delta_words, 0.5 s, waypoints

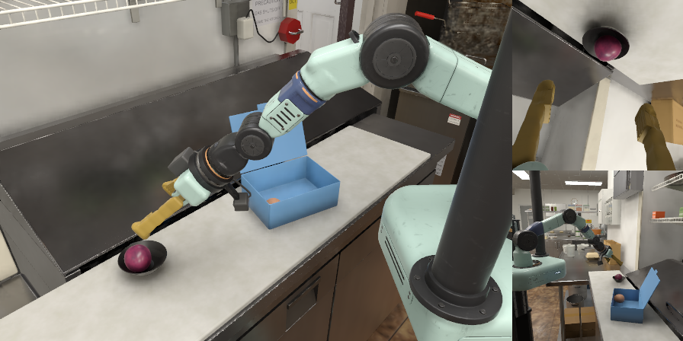R -163 407 541, -72 67 16, -22 0 -98, 100. Camera 1476, 0 53 85, 100 0 0

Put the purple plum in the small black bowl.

done
